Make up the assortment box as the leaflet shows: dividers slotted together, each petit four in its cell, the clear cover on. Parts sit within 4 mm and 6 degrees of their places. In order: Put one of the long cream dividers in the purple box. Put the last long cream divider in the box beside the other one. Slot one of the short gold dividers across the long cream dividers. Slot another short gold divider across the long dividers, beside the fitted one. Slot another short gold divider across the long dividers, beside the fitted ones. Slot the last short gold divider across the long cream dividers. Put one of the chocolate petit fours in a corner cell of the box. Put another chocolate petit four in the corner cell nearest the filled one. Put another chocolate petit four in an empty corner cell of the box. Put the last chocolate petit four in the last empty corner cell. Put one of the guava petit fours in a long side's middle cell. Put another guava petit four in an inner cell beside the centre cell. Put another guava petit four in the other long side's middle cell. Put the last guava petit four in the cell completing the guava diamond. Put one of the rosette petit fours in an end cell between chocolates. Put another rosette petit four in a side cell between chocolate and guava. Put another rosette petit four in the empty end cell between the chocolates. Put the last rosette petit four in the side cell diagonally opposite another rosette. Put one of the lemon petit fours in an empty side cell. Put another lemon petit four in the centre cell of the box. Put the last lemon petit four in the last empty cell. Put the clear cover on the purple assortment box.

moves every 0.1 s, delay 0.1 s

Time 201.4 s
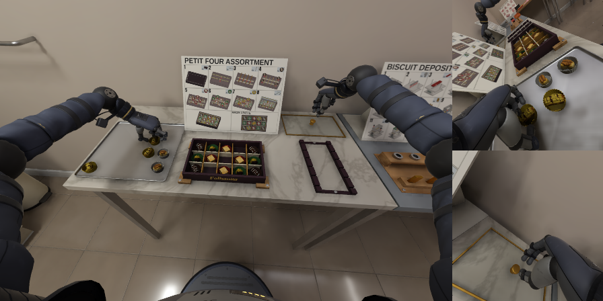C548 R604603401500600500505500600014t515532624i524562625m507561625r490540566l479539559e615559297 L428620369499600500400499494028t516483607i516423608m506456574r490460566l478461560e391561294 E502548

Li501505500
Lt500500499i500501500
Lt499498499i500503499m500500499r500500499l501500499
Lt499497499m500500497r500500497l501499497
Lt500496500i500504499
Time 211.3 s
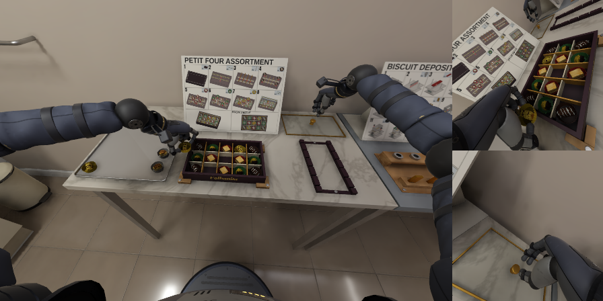C548 R604603401500600500505500600014t515532624i524562625m507561625r490540566l479539559e615559297 L473607347500600500439500421024t516480607i516427607m506455564r490458557l478459552e390546293 E502548

L555500494501483499500e547496539
L553501493501483499500e551496536
L549504493500484500500
L537508496500488500500
L519514498500494500500
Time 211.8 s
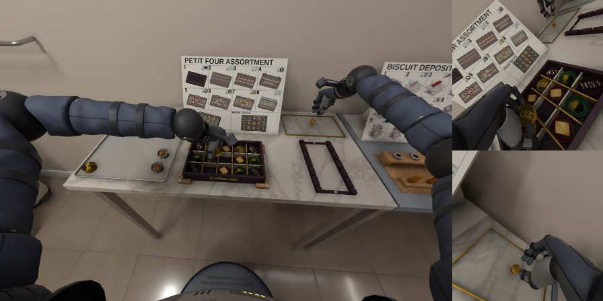C548 R604603401500600500505500600014t515532624i524562625m507561625r490540566l479539559e615559297 L500608344500600500465500406024t516480607i516427607m506455564r490458557l478459552e414546311 E502548

L505514499
hold
hold
hold
hold
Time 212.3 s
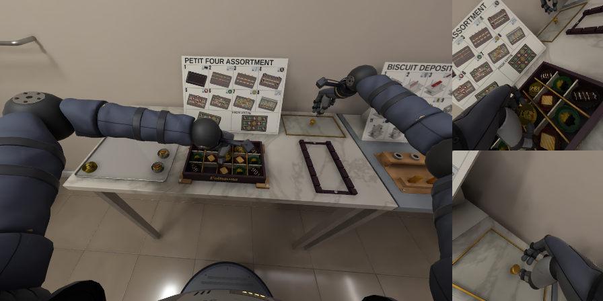C548 R604603401500600500505500600014t515532624i524562625m507561625r490540566l479539559e615559297 L503613344500600500468500405024t516480607i516427607m506455564r490458557l478459552e416548312 E502548

L499501499500498499500
L498503499500497499500
L498506499500497500500
L499507499
L500505499
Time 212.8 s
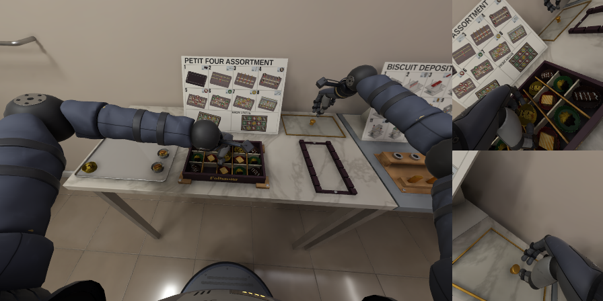C548 R604603401500600500505500600014t515532624i524562625m507561625r490540566l479539559e615559297 L503614344500600500471500404024t516480607i516427607m506455564r490458557l478459552e416549312 E502548

hold
hold
hold
Lt500498500i500502500
Lt501500500i500501500
Lt498501500i500499500
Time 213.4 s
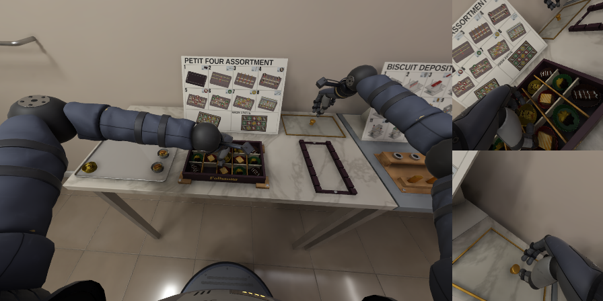C548 R604603401500600500505500600014t515532624i524562625m507561625r490540566l479539559e615559297 L503615343500600500471500404025t516481607i516426608m506455564r490458557l478459552e416550312 E502548

Lt498503501i500497500
hold
Lt501501500
Lm500501504r500500502l500501502
Lt501500499m500500506l500500503
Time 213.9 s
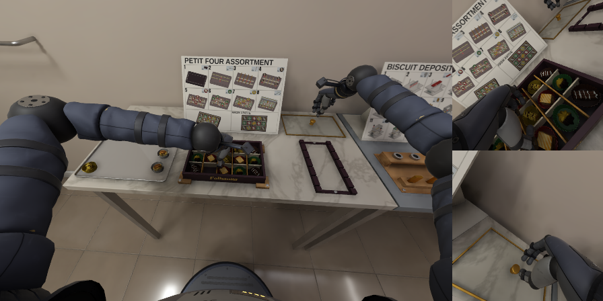C548 R604603401500600500505500600014t515532624i524562625m507561625r490540566l479539559e615559297 L503615343500600500471500404029t515483607i516423608m506455565r490458557l478459552e416550312 E502548

L499495500m500500506r500502506l500501503
L497486499m500501505l500500503
L484481498500504500500m500501504r499499503
L465485498500510500500r500500502l500500502e459488478
L449492497500513500500r500500502e444491466
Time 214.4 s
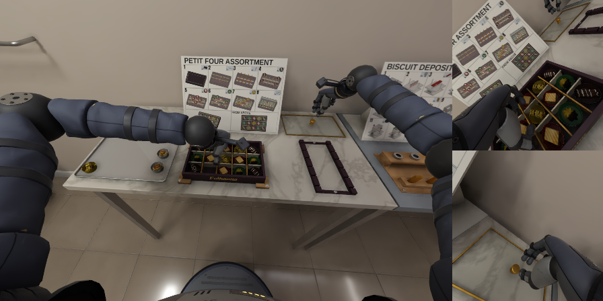C548 R604604401500600500505500600014t515532624i524562625m507561625r490540566l479539559e614559297 L495609343500600500465500406028t516483607i516423608m506457574r490459564l478460557e407546307 E502548

L442497496500514500500e442497458
L442500496500515500500r500500501l501500501e447502454
L443501497500516500500e451502450
L442501496499516500500
L442501496500515500500l500501501
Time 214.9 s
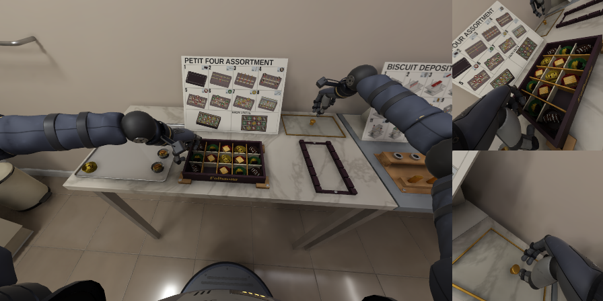C548 R604603401500600500505500600014t515532624i524562625m507561625r490540566l479539559e615559297 L465609340500600500441500419028t516483607i516423608m506457574r490459566l479460558e381546282 E502548

L442501497500515500500
L442501497500515501500
L442501497500516501500
L443501496500516501500
L443501496500516500500
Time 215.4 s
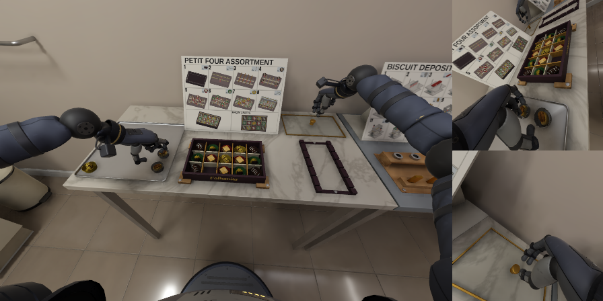C548 R604603401500600500505500600014t515532624i524562625m507561625r490540566l479539559e615559297 L434609338500600501421500438028t516483607i516423608m506457574r490459566l478461559e370551259 E502548

L442501496499516500500
L442501496499516500500
L443501497500516501500
L443501497500516501500
L442501496500516501500
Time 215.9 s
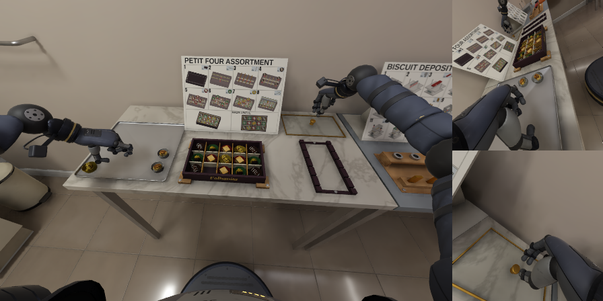C548 R604603401500600500505500600014t515532624i524562625m507561625r490540566l479539559e615559297 L404610335500600500407501463028t516483607i516423608m506457574r490459566l478461559e368553252 E502548

Re501500500 L444503496500515501500e502496509
L448506497500514501500
L460509499500511501500
L478515499499506501500
L493514500499503501500
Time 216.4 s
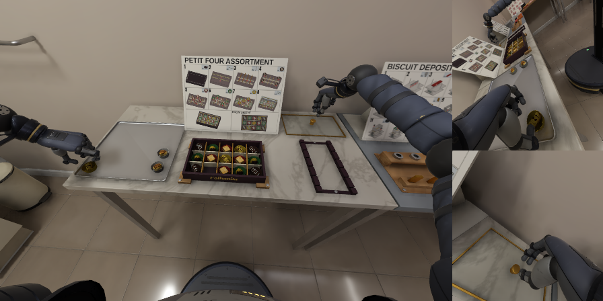C548 R604603401500600500505500600014t515532624i524562625m507561625r490540566l479539559e615559297 L381613334501600501402501483028t516483607i516423608m506457574r490459566l478461559e369552256 E502548

hold
hold
hold
L500500500
L500501500
L500505500
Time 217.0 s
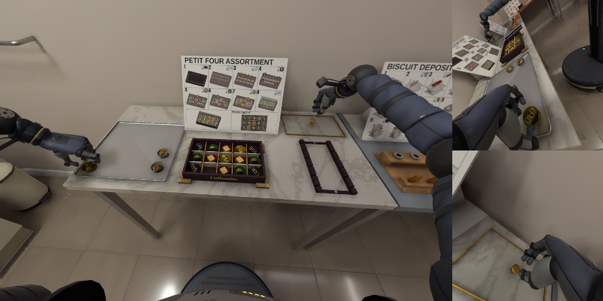C548 R604603401500600500505500600014t515532624i524562625m507561625r490540566l479539559e615559297 L380615334500600500401500484028t516483607i516423608m506457574r490459566l478461559e370553258 E502548

L500508499
L500510499
L500509500
L500506500
hold
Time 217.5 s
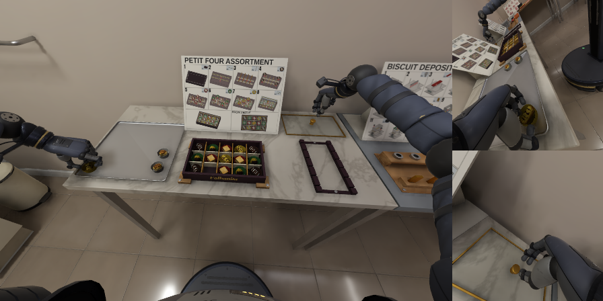C548 R604603401500600500505500600014t515532624i524562625m507561625r490540566l479539559e615559297 L380619333500600500401500484028t516483607i516423608m506457574r490459566l478461559e370553259 E502548

hold
hold
Lt501495500i501505500
hold
Li500505500
Lt500499499i500502499
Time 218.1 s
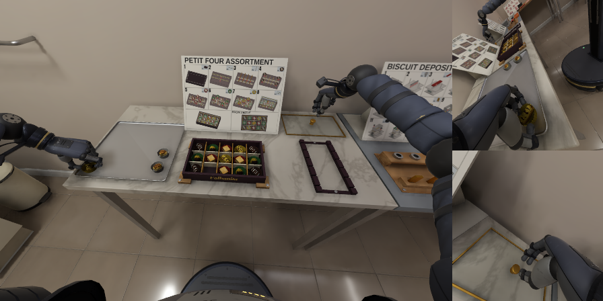C548 R604603401500600500505500600014t515532624i524562625m507561625r490540566l479539559e615559297 L380620333500600500401500484024t517481607i517426608m506457574r490459566l478461559e370554259 E502548

Lt500497499i500504498m500500497r500500497l501500498
hold
Lt500496499m500500497r500500497l501500497
L500499500m500500497r500500497
L500494499m500500497l500500498
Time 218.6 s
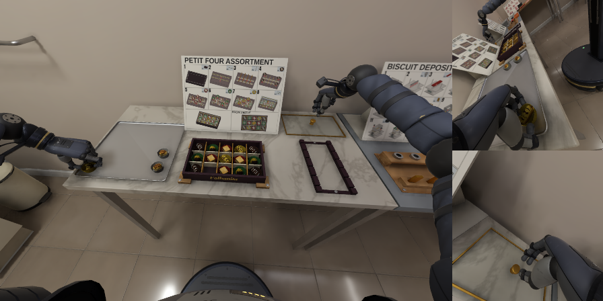C548 R604603401500600500505500600014t515532624i524562625m507561625r490540566l479539559e615559297 L380620333500600500401500484024t516481606i516427607m506456571r490460563l479461557e370554259 E502548

L500485499m500500497r500500497l500500498
L507476500
L518469499i501504499m500500497r500499498l500499498
L531473499500501501500
L544485498
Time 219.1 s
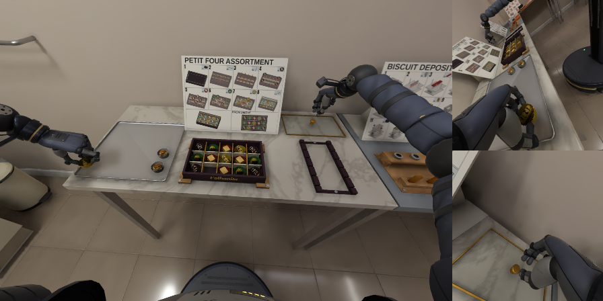C548 R604603401500600500505500600014t515532624i524562625m507561625r490540566l479539559e615559297 L385609333500600500401500484024t516480606i517426607m507456566r490459559l479460553e369552256 E502548

L552496498500501500500m500499499r499499499l500499499
L554500498500501499500
L555500498500502499500e503496507
L555500498e503496512
L555500498500501499500e505496515
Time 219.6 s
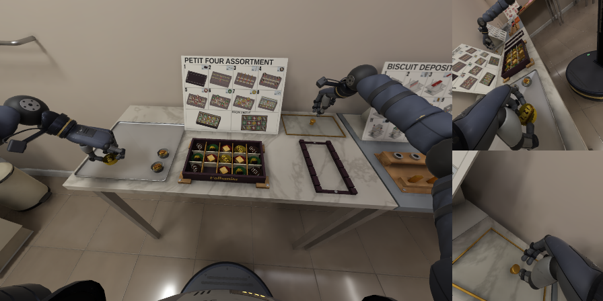C548 R604603401500600500505500600014t515532624i524562625m507561625r490540566l479539559e615559297 L410607333499600500401499486024t516480606i517426607m506455564r490458558l478459552e369552257 E502548

L555500497500501499500e506496518
L554499498
L554500498500501500500
L554500498500502500500
L555500498e514494529
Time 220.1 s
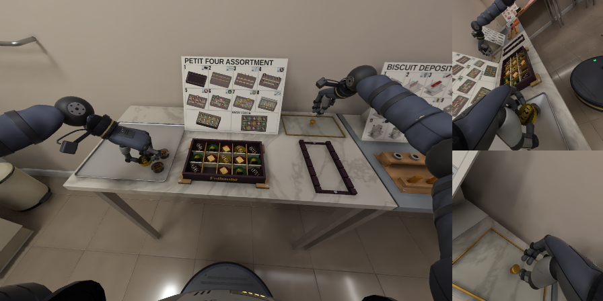C548 R604603401500600500505500600014t515532624i524562625m507561625r490540566l479539559e615559297 L442608332499600500401499489024t516480606i517426607m506455564r490458558l478459552e374549270 E502548

L555500498500501499500e517493531
L554499497500501499500e520491532
L554500497501502499500e523492533
L554500498e527492534
L552502498e531493534
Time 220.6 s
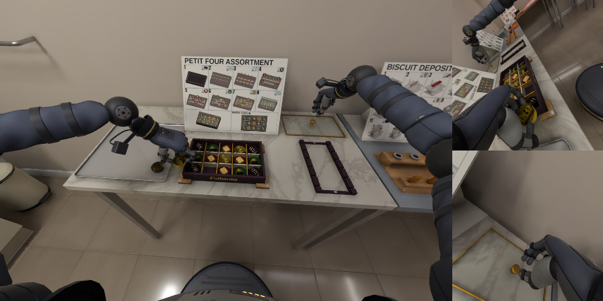C548 R604603401500600500505500600014t515532624i524562625m507561625r490540566l479539559e615559297 L471608331500600500400500492024t516480606i517426607m506455564r490458558l478459552e386545288 E502548

L548504498500501500500e531494531
L535508499e523498522
L518513499e513503512
L504513499
L499507499
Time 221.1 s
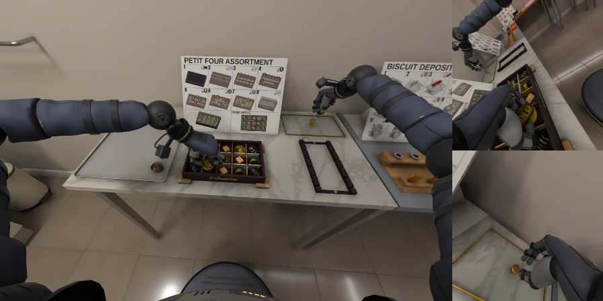C548 R604603401500600500505500600014t515532624i524562625m507561625r490540566l479539559e615559297 L489612331499600500400499493024t516480606i517426607m506455564r490458558l478459552e396544299 E502548

hold
hold
hold
L500502500500499499500
L499504500500498499500
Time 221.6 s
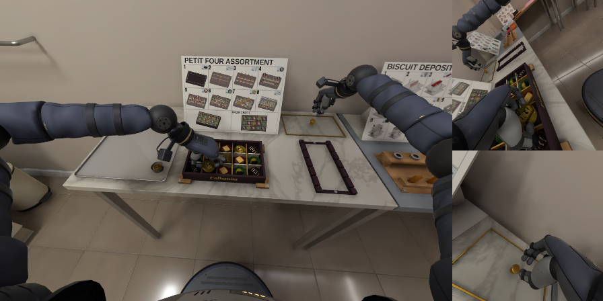C548 R604603401500600500505500600014t515532624i524562625m507561625r490540566l479539559e615559297 L489613331500600500400500493024t516480606i517426607m506455564r490458558l478459552e396544299 E502548

L498506500500498500500
L499506500
L500504500
hold
hold
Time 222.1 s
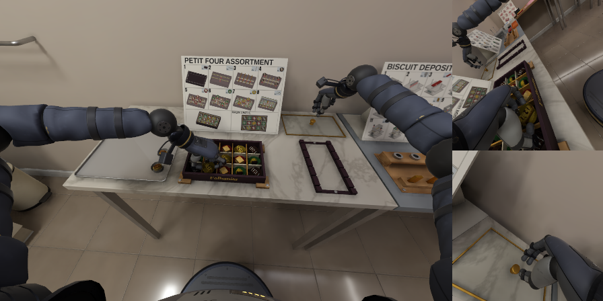C548 R604603401500600500505500600014t515532624i524562625m507561625r490540566l479539559e615559297 L489615331500600500400500490024t516480606i517426607m506455564r490458558l478459552e395546299 E502548

L500500500
Rt500496500i500504500m499505500 Lt500498499i500503499
Rt500489500i500511500m499511500 Lt500499500i500501500
Lt500501500i500499500
Rm500506500 Lt499502501i500498500
Lt499502501i500498500
